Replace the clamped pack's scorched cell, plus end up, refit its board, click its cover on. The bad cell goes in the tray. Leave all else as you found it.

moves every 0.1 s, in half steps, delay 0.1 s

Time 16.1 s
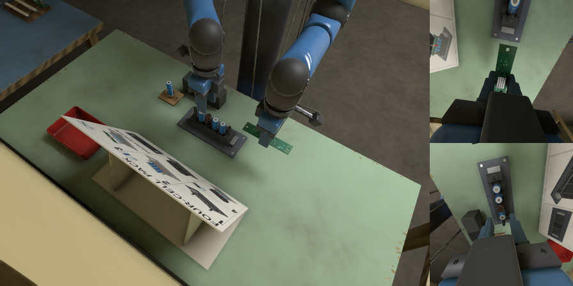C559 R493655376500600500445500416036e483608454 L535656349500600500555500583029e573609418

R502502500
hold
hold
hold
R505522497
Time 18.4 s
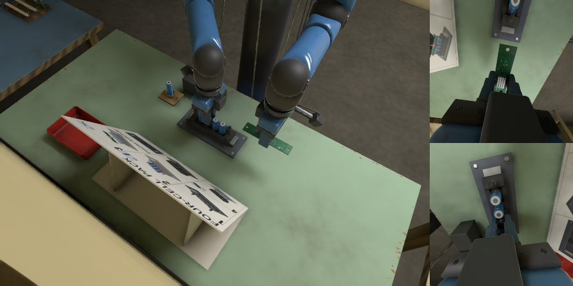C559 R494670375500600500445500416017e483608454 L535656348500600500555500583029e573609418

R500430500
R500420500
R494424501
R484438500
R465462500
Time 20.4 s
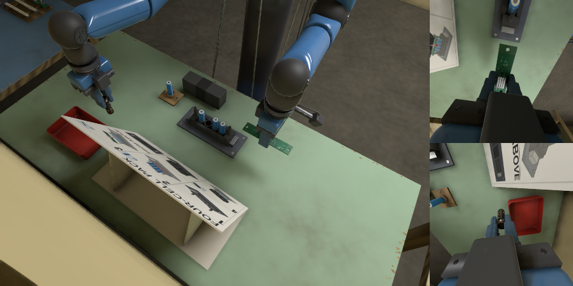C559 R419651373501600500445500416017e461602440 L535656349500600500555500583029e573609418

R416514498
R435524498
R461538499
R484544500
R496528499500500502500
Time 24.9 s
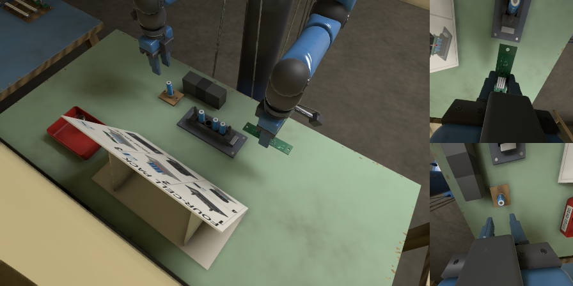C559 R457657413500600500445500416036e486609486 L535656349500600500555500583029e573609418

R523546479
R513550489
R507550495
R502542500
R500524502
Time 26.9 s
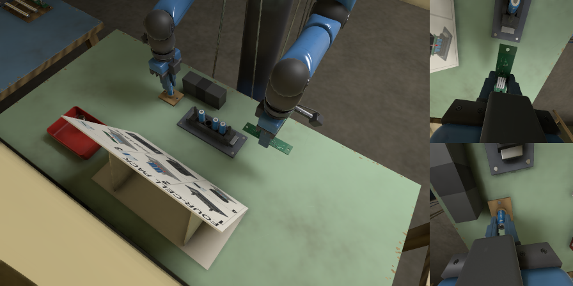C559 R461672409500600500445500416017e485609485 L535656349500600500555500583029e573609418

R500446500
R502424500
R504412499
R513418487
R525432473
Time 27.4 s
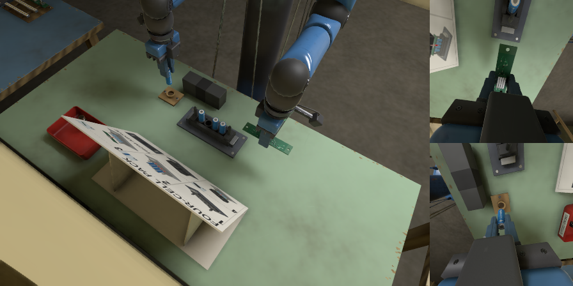C559 R462655408499600500445500416017e484609485 L535656349500600500555500583029e573609418

R541456454
R556482441
R566496433
R572500428
R574500427
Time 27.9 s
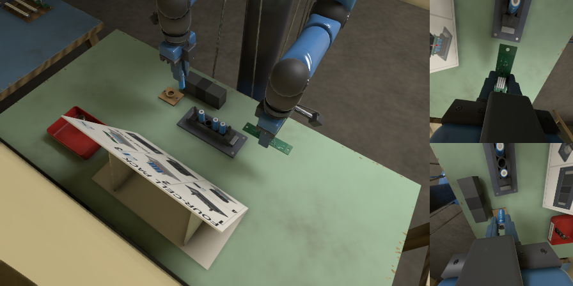C559 R476647394499600501445500416017e481610472 L535656348500600500555500583029e573609418

R572500428
R564502435
R554508444
R537522463
R519530482
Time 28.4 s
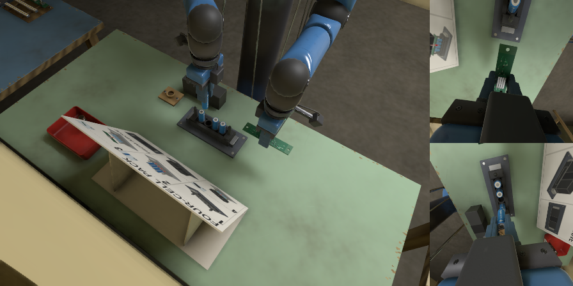C559 R493648376499600501445500416017e483608454 L535656348500600500555500583029e573609418

R506522493
hold
hold
hold
R502526500
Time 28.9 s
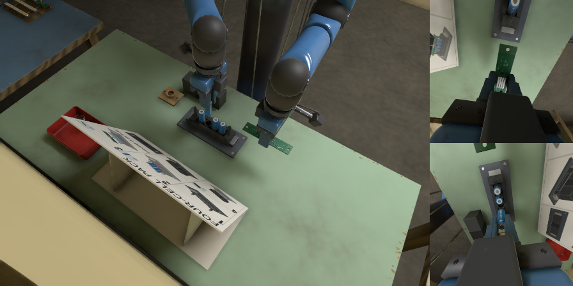C559 R494652375500600500445500416017e483608453 L535656349500600500555500583029e573609418

R502552498
R500554500
R500546500
R500540500
R500534500
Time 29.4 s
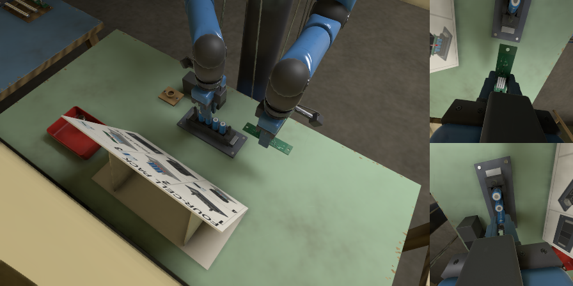C559 R495665375500600501445500416017e483608453 L535656348500600500555500583029e573609418

R500530500
R500528500
R500516500
R500504500
hold
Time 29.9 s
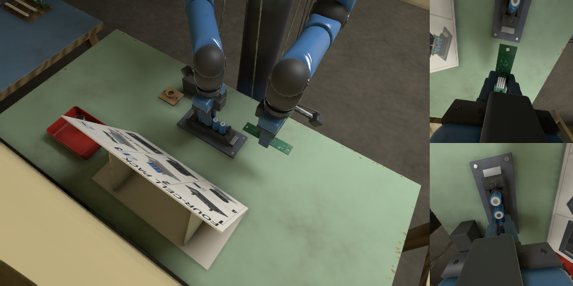C559 R495671375500600500445500416017e483608453 L535656349500600500555500583029e573609418

hold
R500504500500500500519
hold
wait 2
R500500500
hold
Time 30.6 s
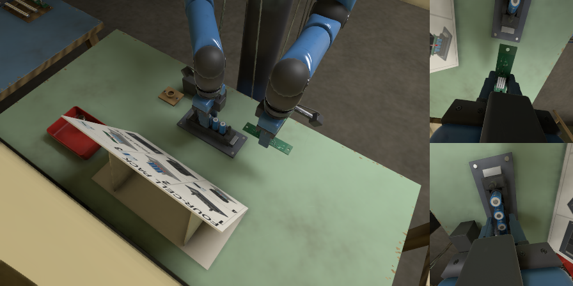C559 R495672375500600500445500416036e483608453 L535656349500600500555500583029e573609418

hold
hold
hold
R500466500
R500434502
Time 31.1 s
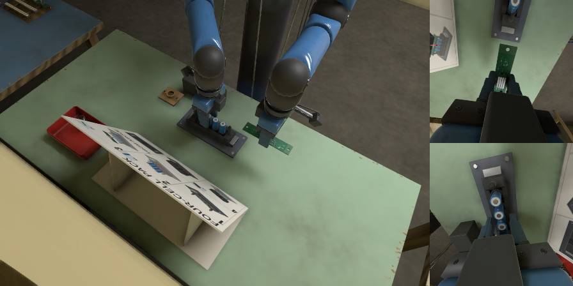C559 R495668375500600500445500416036e483608454 L535656349500600500555500583029e573609418

R499426506
R497432514500500500534 L497500503
R492454535 L475498519
R484480560 L449498536
R477496585 L430498548
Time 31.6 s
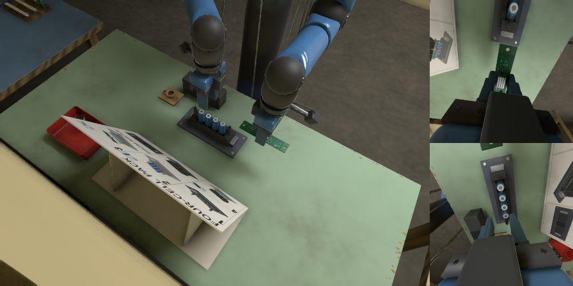C559 R493654380500600500445499416037e483609457 L531656351500600500555500584029e573609418

R471502600 L420500554
R471502608 L416500555
R472502604 L418498555
R478502589 L423498552
R482502570 L428502547
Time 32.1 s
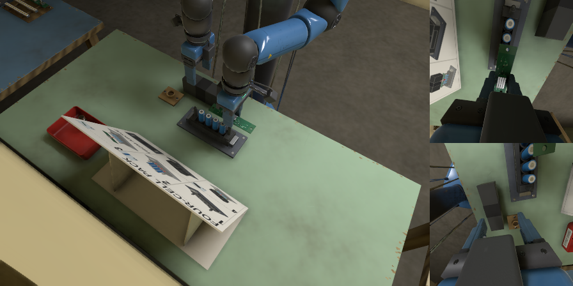C559 R485654409500600499445499416070e479609488 L507656367500600499555500583029e567608419

R489502539 L443514534
R497502512 L462526524
L478536514
L491538504
L500522500
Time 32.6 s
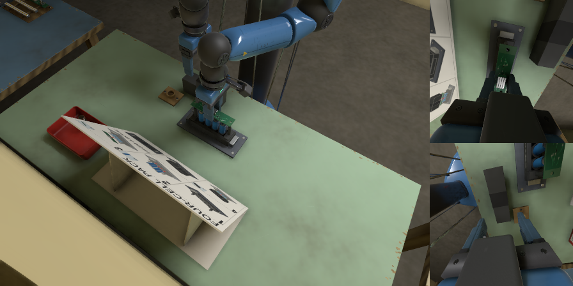C559 R484655414500600500445500416070e479607493 L497662373500600500555500583029e563608419

L502506500
hold
hold
R517526489 L500504500
R532552478 L500512500
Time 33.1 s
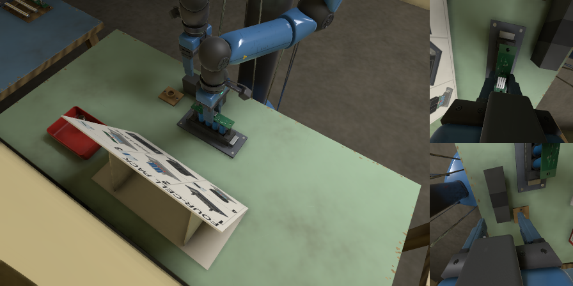C559 R485655414500600500445500416070e479607493 L497664373500600500555500583029e564608419

R529562480 L498516498
R520564486 L500516498
R512560494
R504548499 L500502502
R500528500
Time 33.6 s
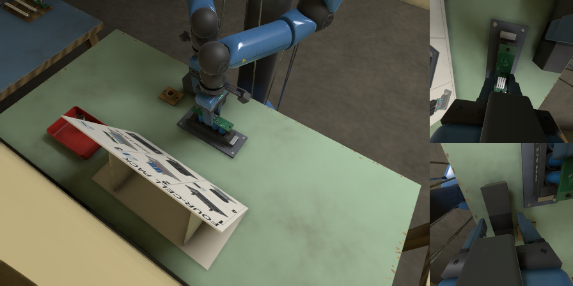C559 R490672410499600500445500416070e478608489 L497667373500600500555500583029e563608419

hold
hold
hold
R500498502500500500460 L502502500500500500517
R500498502500500500460
R500500500500500500460
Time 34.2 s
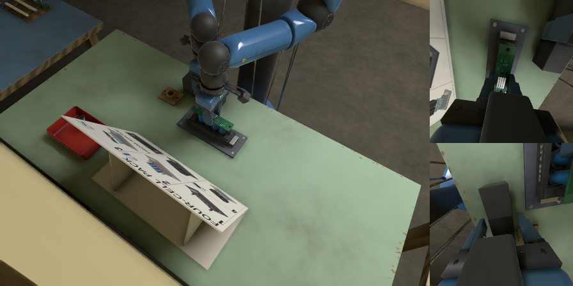C559 R490674410500600500445500416066e478608489 L497667373500600499555501583029e563608419

R500500500500500500460
R500500500500500500460
R500500500500500500490
R500500500500500500490
R500500500500500500490
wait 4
R500464500 L500472500
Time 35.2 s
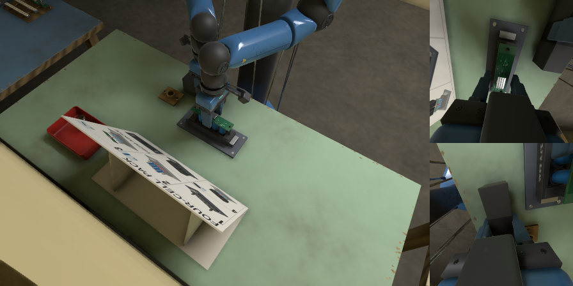C559 R490675410500600500445500416045e478608489 L497668373500600500555501583046e563608419

R500430498 L502444498500500500540
R502410498 L517442489500500500540
R503402497 L536452477502500500540
R504408480 L555470465502500500540
R507424459 L570486454500500498540
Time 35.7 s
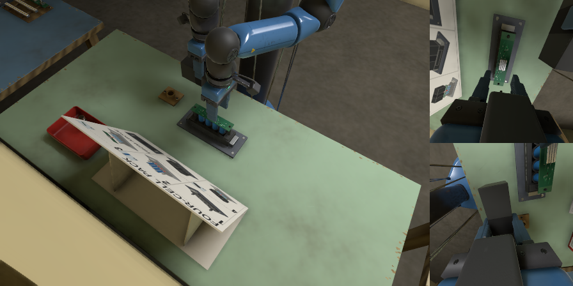C559 R491651409500600500445499416045e478609486 L505655368499600500555500583058e566608419

R513452431 L579496448500500498536
R517478414 L582496445
R518490404 L585494443
R519496400 L584494445
R518500410 L572496455
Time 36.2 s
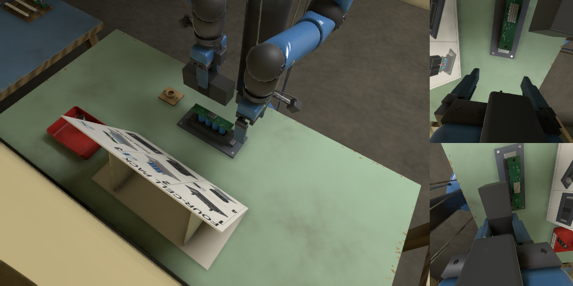C559 R494645388500600501445500416045e482610466 L525653355499600501555500583094e571609419

R515504423 L555496465
R510516449 L531498480
R504528474
R500522492
hold
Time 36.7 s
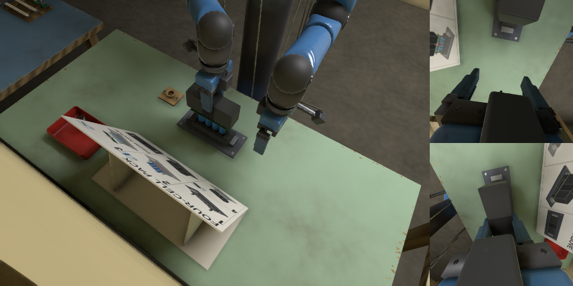C559 R497649373500600501445500416045e484607450 L535653348500600501555500583094e573609417

hold
R502498500
hold
hold
R500518500
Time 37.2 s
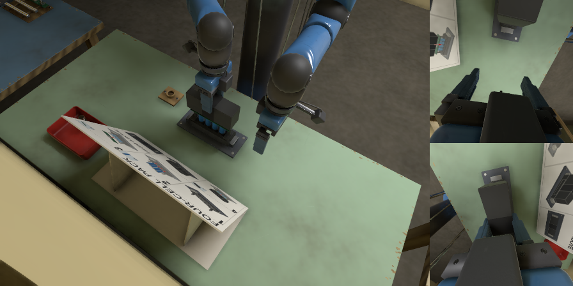C559 R498649373500600500445500416045e484607450 L535653349500600500555500583094e573609417

R500536500
R500544502
R500544502
R500542500
R500536500
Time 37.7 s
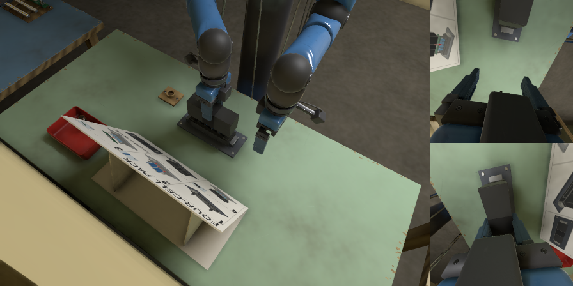C559 R497660373500600500445500416045e484608451 L535653349500600500555500583094e573609417

R500520500
hold
hold
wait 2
R500506502
R500512502
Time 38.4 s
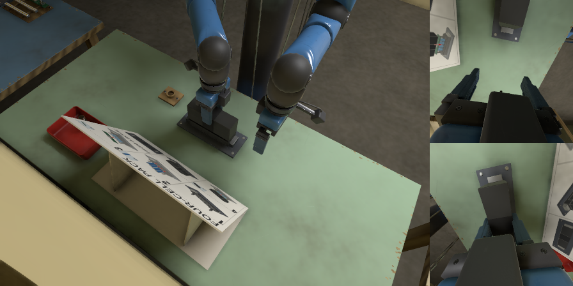C559 R497664373500600500445500416045e484608452 L535653349500600500555500583094e573609417

R500508500
hold
R500500500
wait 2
R500506500
R500512500
R500518500
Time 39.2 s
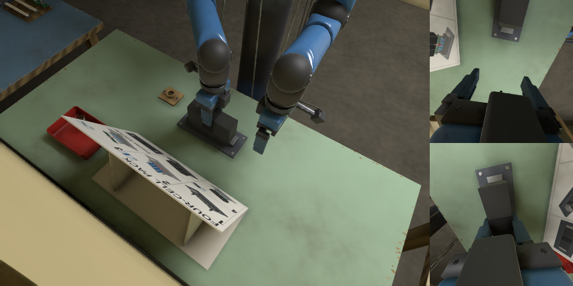C559 R497665373500600500445500416045e484608452 L535653349500600500555500583094e573609417

R500522500
hold
L499502496500500500500
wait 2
R500508500
R500498500
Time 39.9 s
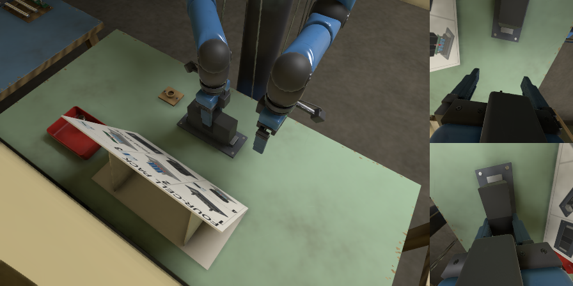C559 R497665373500600500445500416045e484608451 L535653349500600500555500583094e573609417

R500496500
L500498500
hold
hold
hold
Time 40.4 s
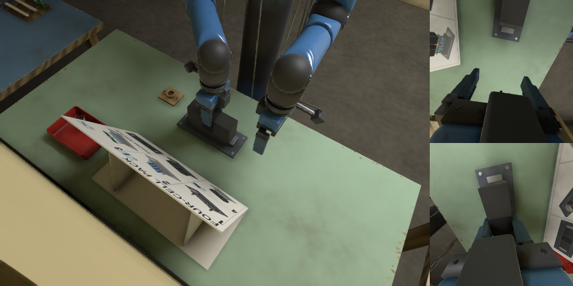C559 R497665373500600500445500416045e484608452 L535653348500600500555500583094e573609417

R500500500500500500525
hold
hold
hold
hold
hold
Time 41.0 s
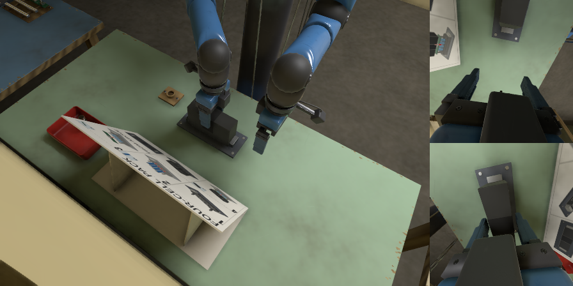C559 R497665373500600500445500416068e484608452 L535653349500600500555500583094e573609417

R502496500500500500524
R502474500
R500450502
R493438505
R486436509
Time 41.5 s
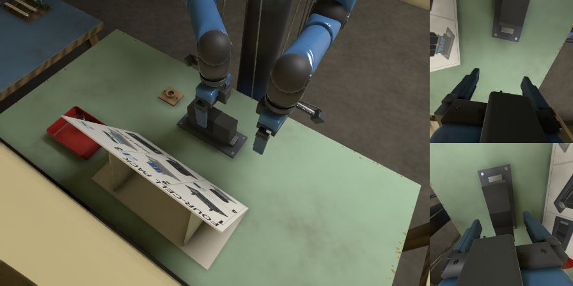C559 R497658373500600500445500416094e484608452 L535653349500600500555500583094e573609417

R473444519
R461456526
R459468528
R466476523
R480488514
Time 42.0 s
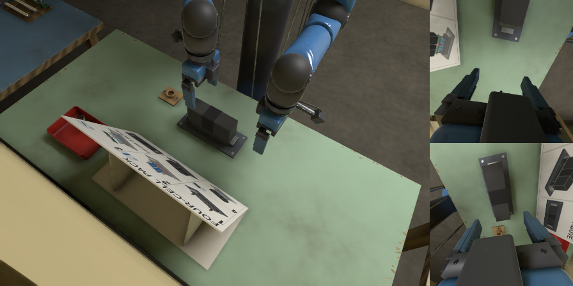C559 R489645379500600500445500416094e482608455 L535653349500600500555500583094e573609417

hold
R500500500
hold
hold
hold
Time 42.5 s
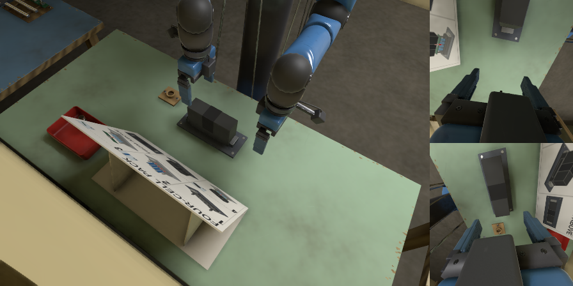C559 R487644380500600500445500416094e482609456 L535653348500600500555500583094e573609417

hold
hold
hold
hold
hold
hold
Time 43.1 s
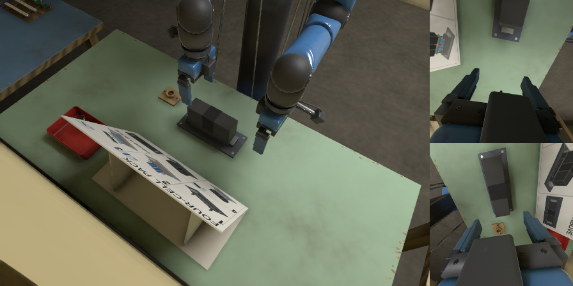C559 R487644380500600500445500416094e482609456 L535653349500600500555500583094e573609417

hold
hold
hold
hold
hold
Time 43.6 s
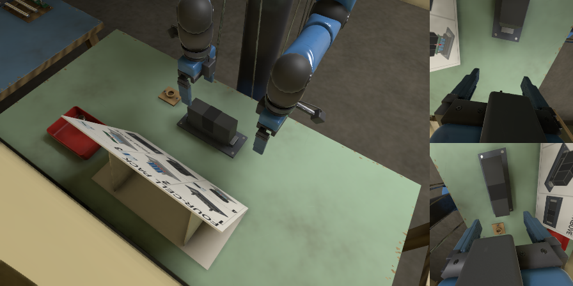C559 R487644380500600500445500416094e482609456 L535653349500600500555500583094e573609417

done
